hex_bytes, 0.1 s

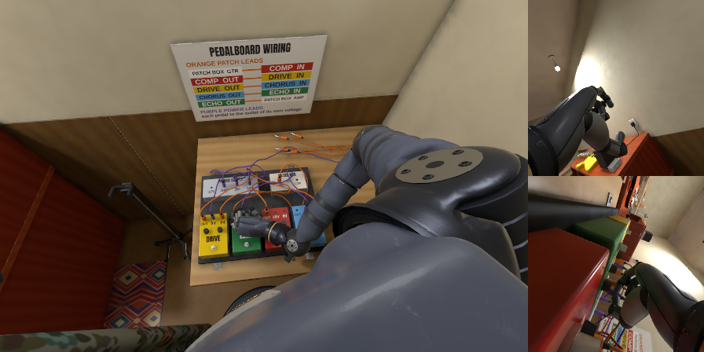R -73 704 306, -34 35 87, -93 -2 -36, 0, tips 18 36 106, 19 54 108, 7 45 63, -10 44 56, -22 42 51. L -507 303 144, -51 50 70, 30 87 -41, 33, tips 15 -13 110, 15 -80 110, 7 -43 74, -10 -40 66, -21 -39 60. Base. Head -36 58. Camera 789, 0 85 53, 100 0 0

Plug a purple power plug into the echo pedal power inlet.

8057F17FA800800800FFF800800800800800800800800800800800800800800800800800800800800800A53800800800800800800800800800800800800800800800800800800800800
